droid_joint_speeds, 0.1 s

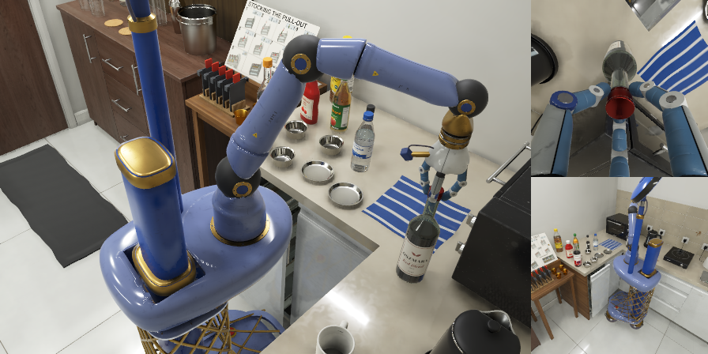R joints 22 21 -33 84 12 79 -80, 377 -338 766, 0 0 -100, 92 40 0, 27, tips 0 -21 148, 19 11 149, -18 10 148. Torso joints 579. Base. Camera -400 -749 1480, 45 62 -65, 81 -58 1

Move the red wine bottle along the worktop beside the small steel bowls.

[-0.01, -0.02, 0.00, 0.02, -0.01, -0.01, 0.00, 0.95, 0.000, 0.108, -0.058, -0.123, -0.074, -0.095, 0.129, -0.068, -0.090, 0.001, 0.000, 0.000, 0.00]
